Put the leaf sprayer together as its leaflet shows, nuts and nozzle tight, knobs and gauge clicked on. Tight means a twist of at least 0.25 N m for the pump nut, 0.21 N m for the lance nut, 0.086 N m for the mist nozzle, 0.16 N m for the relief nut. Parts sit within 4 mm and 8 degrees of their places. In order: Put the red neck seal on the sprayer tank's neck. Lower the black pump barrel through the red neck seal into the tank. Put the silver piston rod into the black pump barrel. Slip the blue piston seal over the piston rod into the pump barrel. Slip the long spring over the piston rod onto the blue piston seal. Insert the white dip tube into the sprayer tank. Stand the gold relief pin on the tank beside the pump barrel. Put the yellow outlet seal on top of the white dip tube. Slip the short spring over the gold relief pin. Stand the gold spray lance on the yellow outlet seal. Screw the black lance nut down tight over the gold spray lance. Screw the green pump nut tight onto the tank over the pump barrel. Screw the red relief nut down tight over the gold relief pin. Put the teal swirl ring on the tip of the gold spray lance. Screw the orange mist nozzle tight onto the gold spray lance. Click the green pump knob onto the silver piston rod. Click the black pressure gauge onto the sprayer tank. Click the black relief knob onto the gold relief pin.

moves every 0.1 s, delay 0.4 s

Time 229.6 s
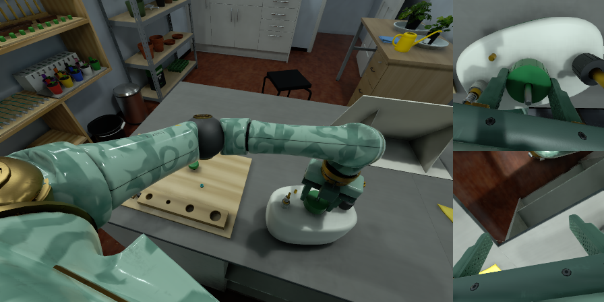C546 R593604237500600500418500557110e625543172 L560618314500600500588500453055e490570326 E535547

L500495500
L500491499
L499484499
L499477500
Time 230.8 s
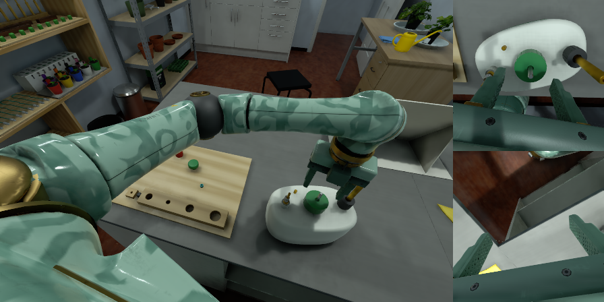C546 R593604237499600500418500557110e625543172 L556599316500600500591500459064e487556332 E535547

L456512529500486501500
L455512530500486501500
L455512529499486500500
L456512529500487500500
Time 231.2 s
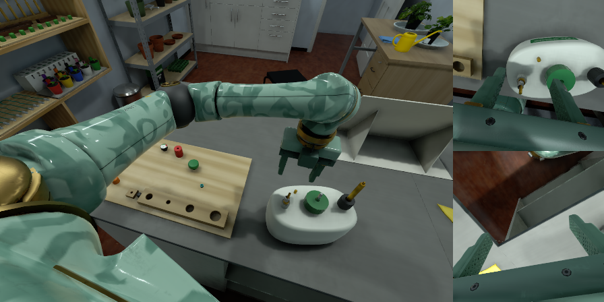C546 R593604237499600500418500557110e625543171 L541602326501600500597499475064e468558339 E535547

L456512529500487501500e457506496
L456512529500486501500
L456512528500487500500
L456512529500487500500
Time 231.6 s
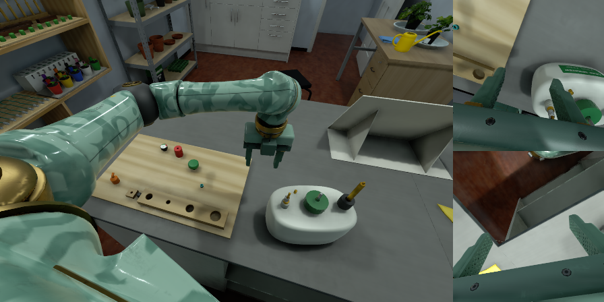C546 R593604237499600500418500557110e625543171 L521607339501600500600499496064e447560340 E535547

L456512529500486500500
L456512529500486501500
L457511529500487500500
L457511529500487500500
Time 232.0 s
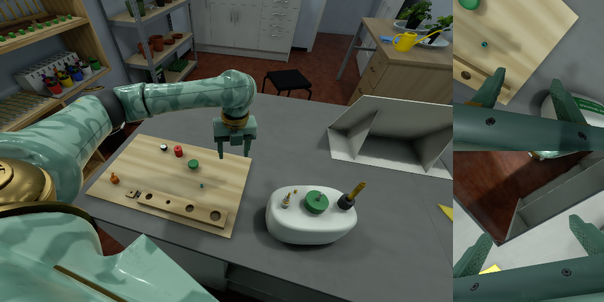C546 R593604237499600500418500557110e625543171 L502612352501600500599500516064e429561337 E535547

L456512529500486500500
L456512529501486500500
L456511529501486501500
L458512527500487501500
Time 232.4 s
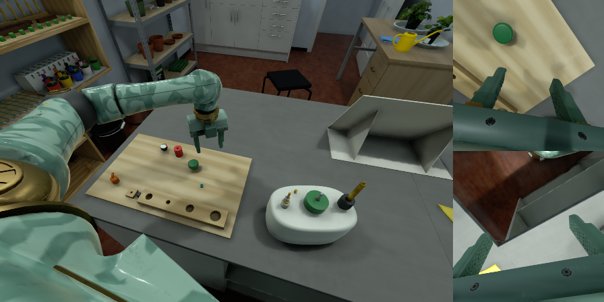C546 R593604237499600500418500557110e625543171 L482617365500600500593500536064e417559332 E535547

L468516521500489500500
L478520515501491500500
L489518507501494500500
L497512502500496500500
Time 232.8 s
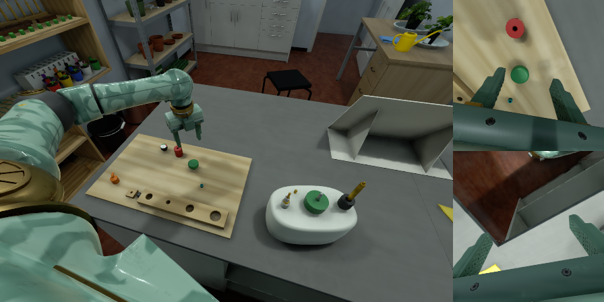C546 R593604237499600500418500557110e625543171 L463622378500600500584500555064e411558329 E535547

L500506500
hold
hold
hold
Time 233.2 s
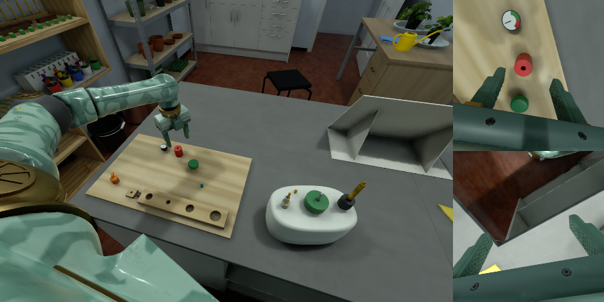C546 R593604237500600500418500557110e625543171 L455630383500600500576500565064e411560328 E535547

L497505496501500500479
L494511493
L495513495500500500500
L498514498
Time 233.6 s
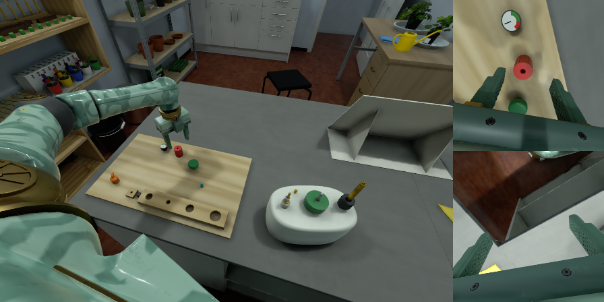C546 R593604237500600500418500557110e625543171 L455631383500600500576500565064e411560328 E535547

L500515500
L500516500
L500512499
L500508499
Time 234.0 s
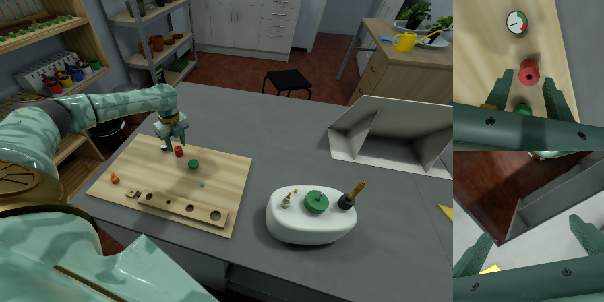C546 R593604237500600500418500557110e625543171 L453638382500600500576500565043e410561327 E535547

L500503500
hold
hold
hold
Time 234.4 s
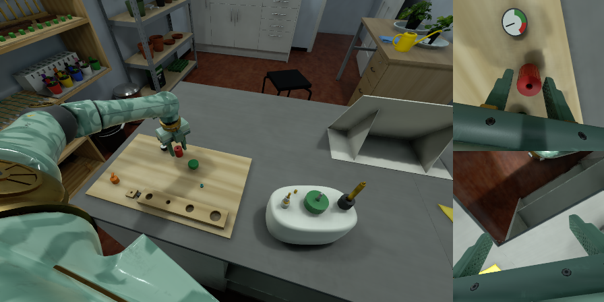C546 R593604237500600500418500557110e625543171 L453642381500600500576500565043e412564327 E535547

L500500500500500500460
L500500500500500500460
L500499499500500500471
hold
hold
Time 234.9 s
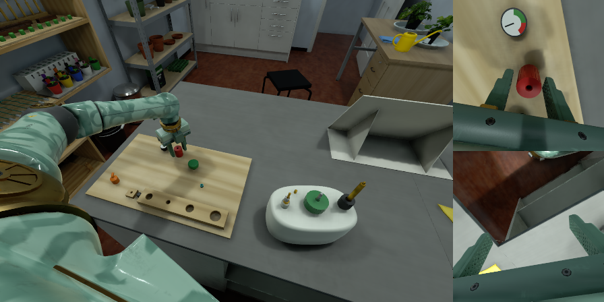C546 R593604237500600500418500557110e625543171 L453642382500600500576500565029e412564327 E535547

L500497500
L500494500
L499490500
L501486498500498500500
L506481495500495500500
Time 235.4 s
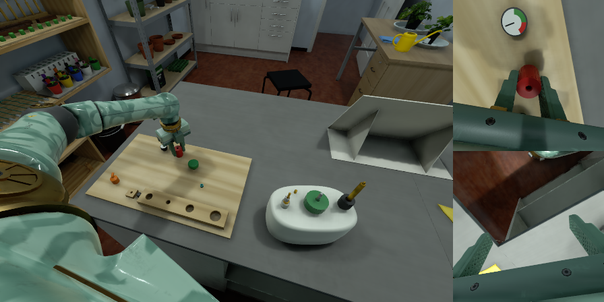C546 R593604237500600500418500557110e625543171 L453642381500600500576500565029e412564327 E535547

L515479488500491500500
L526479479500487500500
L533480473499485500500
L537479471499484500500
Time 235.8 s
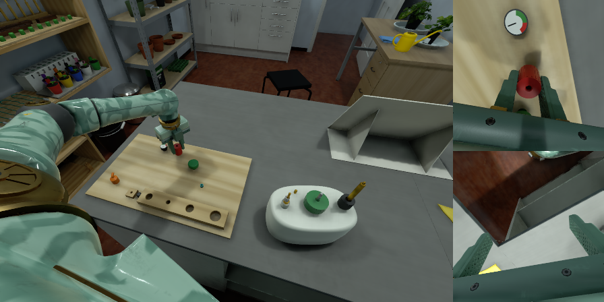C546 R593604237500600500418500557110e625543171 L454637381500600500574500567029e410561327 E535547

L537480471499484500500
L537480471500485500500
L538479470500484500500
L538479470499484500500
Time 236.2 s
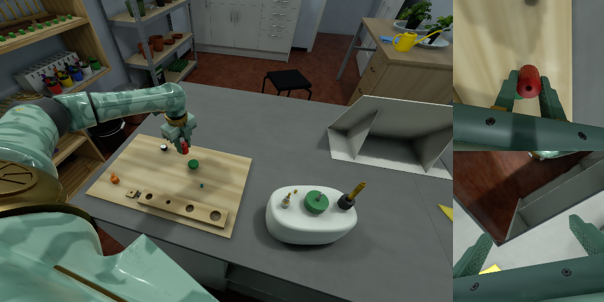C546 R593604237500600500418500557110e625543171 L466628372500600501559500580029e410559328 E535547

L537480470499484500500
L537480470500484500500
L537480471500484500500
L537480471500484500500
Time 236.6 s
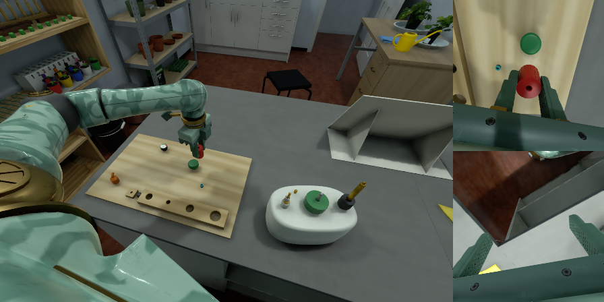C546 R593604237500600500418500557110e625543171 L482619359500600501539499592029e417559332 E535547

L537480471500484500500
L536480471499484499500
L536480471499484499500
L536480471500484500500
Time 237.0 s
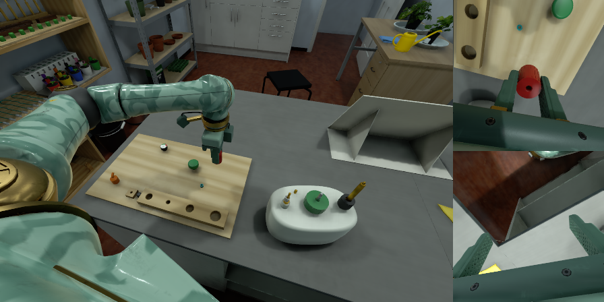C546 R593604237500600500418500557110e625543171 L498611346500600501515500599029e429558337 E535547

L537480471500484500500
L537480471500484500500
L537480470500484499500
L537481470500484499500
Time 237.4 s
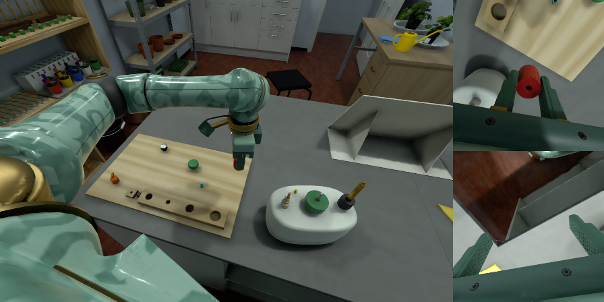C546 R593604237500600500418500557110e625543171 L515602334500600500491500600029e446552342 E535547

L532491474500485499500
L525508480499487499500
L515518488499489499500e518513494
L506518495500493499500
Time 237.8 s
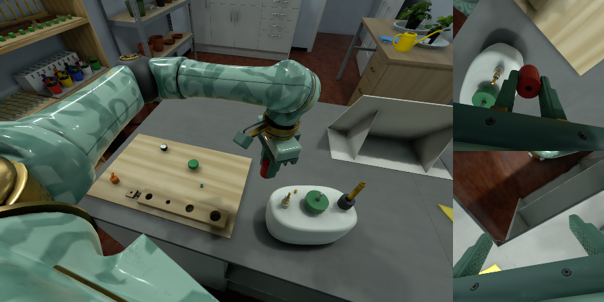C546 R593604237500600500418500557110e625543171 L531594321500600501467499595029e465543342 E535547

L501512498500496499500
L499505499
hold
hold
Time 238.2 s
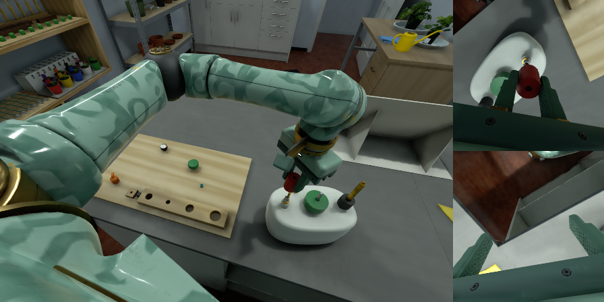C546 R593604237500600500418500557110e625543171 L541597313499600500450500587029e474545339 E535547

hold
L500501500
L501504500
L500508499
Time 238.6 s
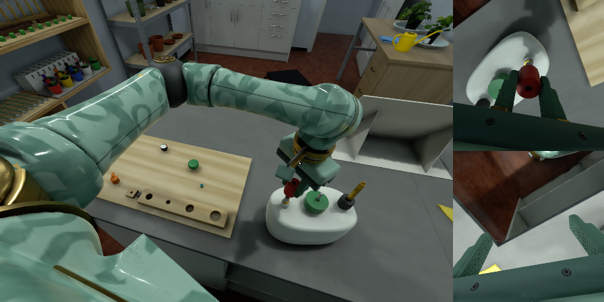C546 R593604237500600500418500557110e625543171 L541600313500600500448500586029e473547339 E535547

L500511499
L500514500
L500516500
L500514500
L500511500
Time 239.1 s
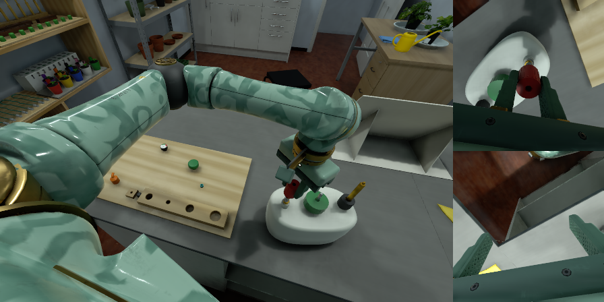C546 R593604237499600500418500557110e625543171 L541602313500600500449500586029e474549339 E535547

L500509500
L501508501
L501504501
L500501500
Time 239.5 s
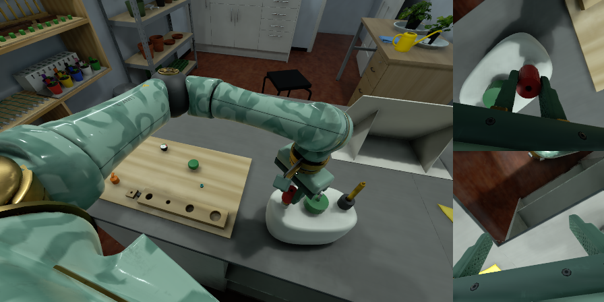C546 R593604237499600500418500557110e625543171 L541609313500600500449500586029e474553338 E535547

hold
hold
L499502500
L499504499
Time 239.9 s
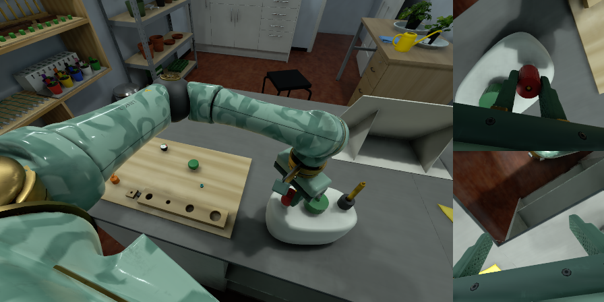C546 R593604237500600500418500557110e625543171 L541612314500600500449500586029e474555338 E535547

L499504499
L500503499
hold
hold
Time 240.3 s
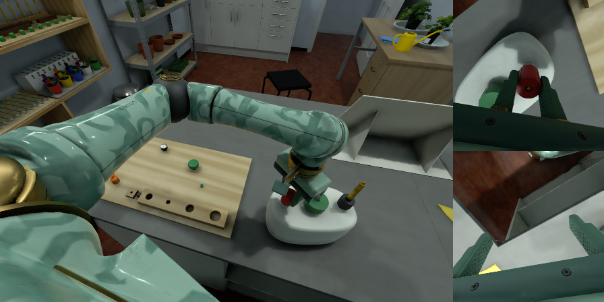C546 R593604237500600500418500557110e625543171 L541612314500600500449500586029e473555338 E535547

L500502499
L500503499
hold
L500504499
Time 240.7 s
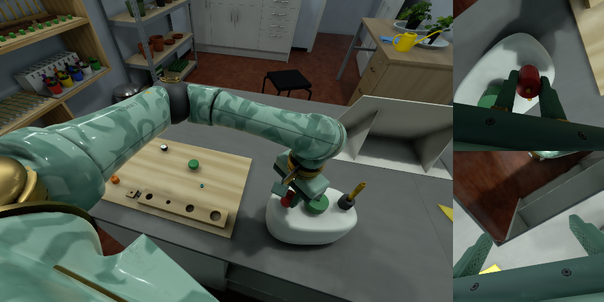C546 R593604237500600500418500557110e625543172 L541613314500600500449500586029e474556338 E535547

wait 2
L500504499501522500500e500510498
L500503499501543500500e499515496
L500503499500552501500
L500503499500552501500
L500503499500552500500
L500503500500552500500e500515495
L500503500501552501500
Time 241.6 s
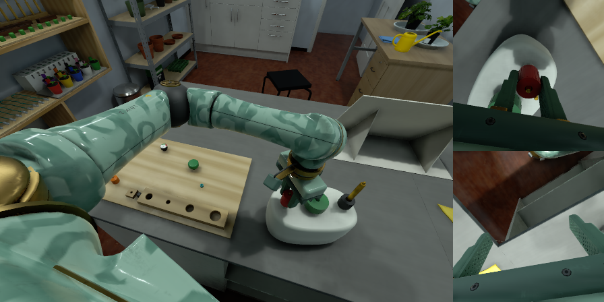C546 R593604237500600500418500557110e625543171 L541613314500600500487500599029e473560337 E535547

L500503500501552500500
L501502500500552500500e500515494
L501502500500552500500
L501502500500553500500
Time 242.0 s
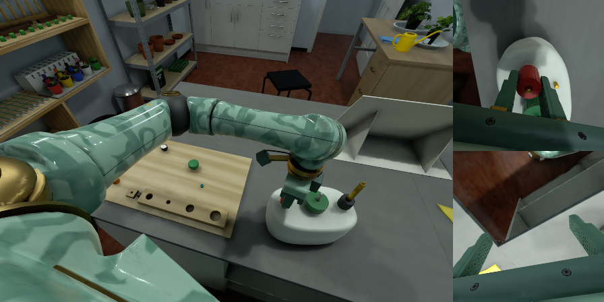C546 R593604237500600500418500557110e625543172 L541613314500600500561500579029e473565336 E535547

L500502500500553500500e501515493
L500502500501552500500
L501502499501552500500
L501501499500552501500e502514492
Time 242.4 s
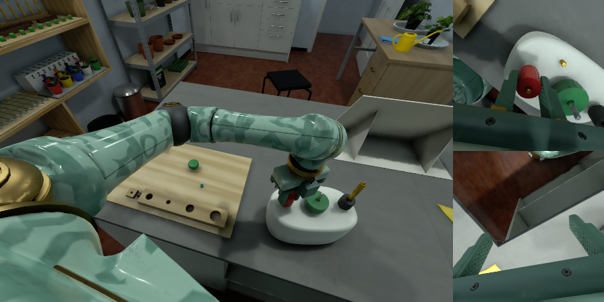C546 R593604237500600500418500557110e625543172 L541614314500600500599500513029e473570333 E535547

L501501499500553501500
L501501500501552500500
L500501500501552500500
L500501500501552501500e501504497
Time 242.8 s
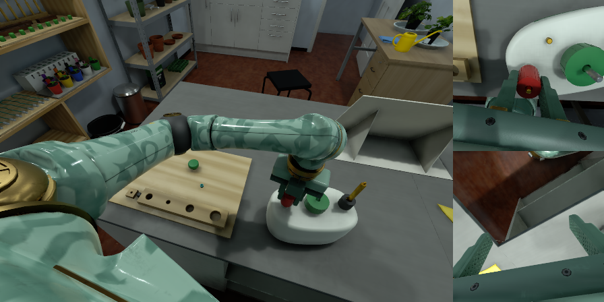C546 R593604237500600500418500557110e625543171 L541614314500600500579500439029e473575330 E535547

L500501500501553501500e500499500
L500501500501552500500e500498501
L500501499501548500500
L500500499501531500500
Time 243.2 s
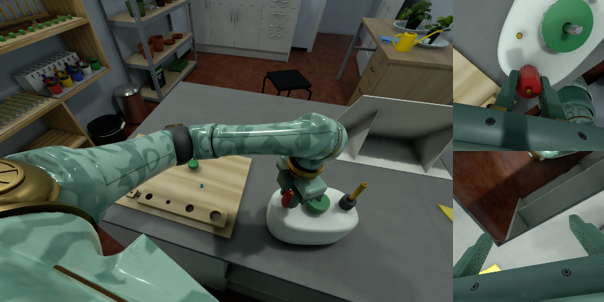C546 R593604237500600500418500557110e625543171 L541614314500600500514500401029e474579328 E535547

L500500499501511500500
hold
hold
L500501500500500500510
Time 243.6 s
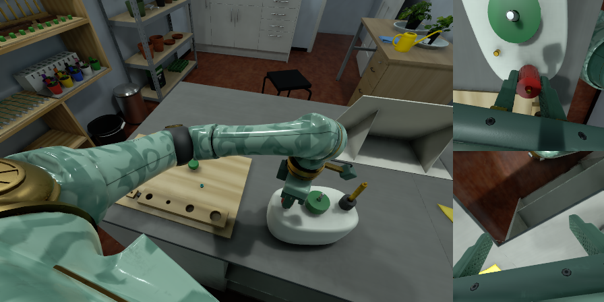C546 R593604237499600500418500557110e625543171 L541614314500600500445500417029e474579328 E535547

hold
L500500500
hold
L499499500501489500500
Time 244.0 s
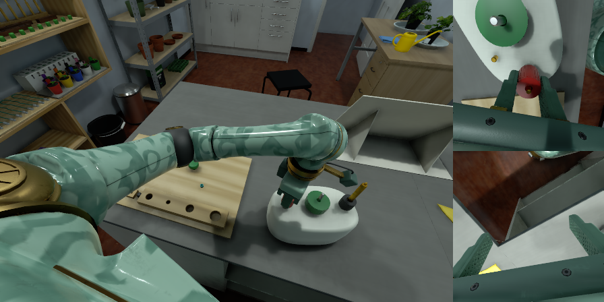C546 R593604237500600500418500557110e625543171 L541614314500600499442499419039e474579328 E535547

L499500500501468500500
L500500500500453500500
L500499500499449499500
L499499500500449499500
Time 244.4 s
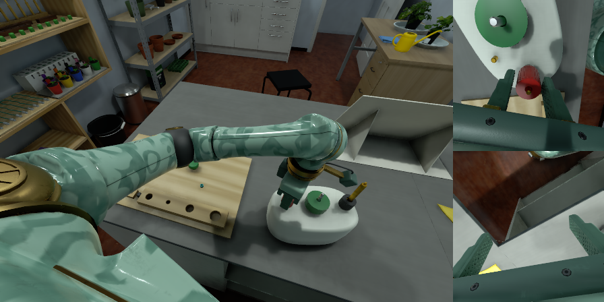C546 R593604237500600500418500557110e625543171 L541614314500600500447500415039e474579328 E535547

L499499499500449500500e499489506
L500500499500449500500
L500500500500449500500
L499499500500448499500
